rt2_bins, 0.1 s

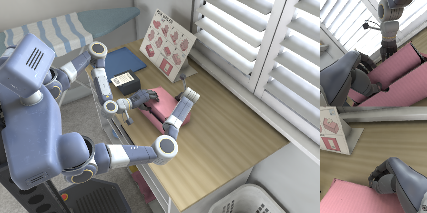R 659 75 820, -31 68 -67, 94 9 -34, 0, tips 15 44 123, 21 54 126, 4 51 125, -13 50 122, -28 53 109. L 510 64 866, 66 6 -75, -75 -1 -66, 39, tips 15 -19 124, 21 -74 126, 4 -73 125, -13 -70 122, -28 -70 109. Base. Camera 86 -719 1773, 35 60 -72, 86 -52 -1

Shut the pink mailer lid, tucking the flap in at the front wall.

0 128 128 128 128 128 128 255 128 128 128 128 128 128 128 128 128 128 128 128 128 128 128 126 129 128 124 142 128 153 128 129 128 128 126 128 128 127 129 128 128 128 128 128 128 128 128 128
